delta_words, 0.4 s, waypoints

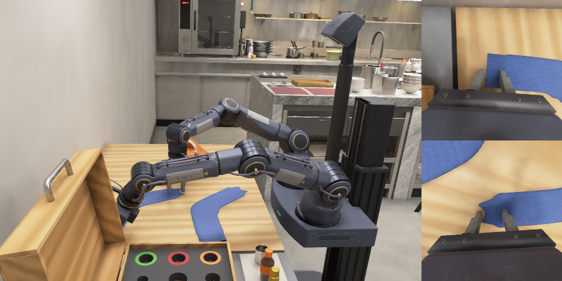R -112 622 1198, -3 100 -2, -87 -4 -49, 46. L -287 619 907, -50 86 7, 8 -4 100, 36. Base. Camera 1485, 1 33 94, 100 -3 0

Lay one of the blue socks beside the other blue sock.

R left 5 down 4 near 3 tipaway 0 close 10 L down 3 away 5 tipaway 0 close 36 B500500500
